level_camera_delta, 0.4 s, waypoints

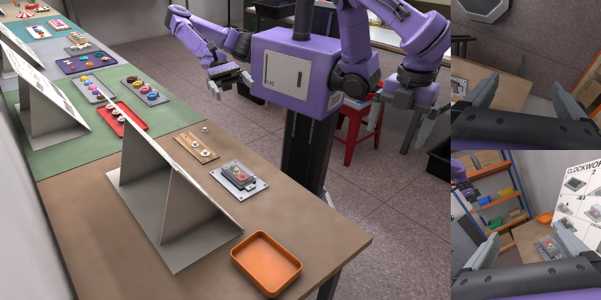R 20 393 853, 32 7 -95, -94 14 -31, 94. L 374 389 604, 0 100 0, 72 0 -69, 94. Base. Camera 601, -1 58 81, 100 2 0

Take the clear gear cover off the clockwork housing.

R500505493504498502500 L494504500502495500497 B500500500
